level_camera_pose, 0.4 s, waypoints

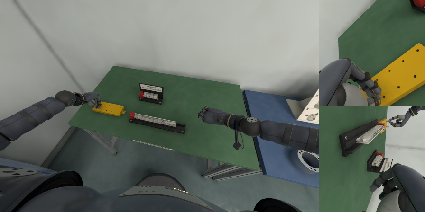R 251 540 344, 3 64 77, -100 0 4, 25, tips 15 19 124, 15 74 125, 7 44 74, -10 40 66, -22 39 59. L -384 591 437, -4 100 3, -23 2 -97, 0, tips 15 -36 124, 24 -51 126, 6 -53 125, -10 -41 61, -22 -40 55. Base. Head 7 54. Camera 651, 0 81 59, 100 0 0
R563635336503564577400500504025t500500500i500500500m500500500r500500500l500500500 L404648359496600503477502403000t500500500i500500500m500500500r500500500l500500500 B500500500 E500500

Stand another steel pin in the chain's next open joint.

Ri500501500m500500499r500500499 L404640359496600503477502403000t501496498i499502499m500503499
